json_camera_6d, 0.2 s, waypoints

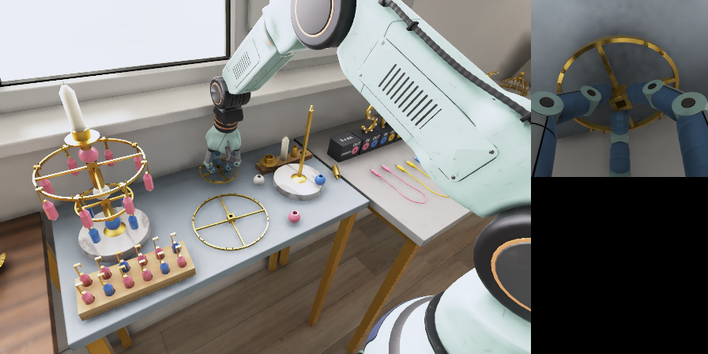R -135 -30 879, -21 68 71, -95 -31 1, 17, tips 0 -17 146, 14 7 146, -14 9 147. Base. Camera 574, 7 -78 -62
{"arm": {"position": [-0.135, -0.030, 0.879], "rotation": [-0.224, 0.670, -0.708, -0.952, -0.306, 0.011], "gripper": 0.017, "thumb": [0.000, -0.017, 0.146], "index": [0.014, 0.007, 0.146], "middle": [-0.014, 0.009, 0.147]}, "base": [0.000, 0.000, 0.000]}

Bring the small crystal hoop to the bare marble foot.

{"arm": {"position": [-0.068, -0.080, 0.822], "rotation": [-0.222, 0.695, -0.684, -0.967, -0.249, 0.062], "gripper": 0.003, "thumb": [0.000, -0.008, 0.142], "index": [0.004, 0.002, 0.141], "middle": [-0.003, 0.001, 0.140]}, "base": [-0.001, 0.000, 0.000]}
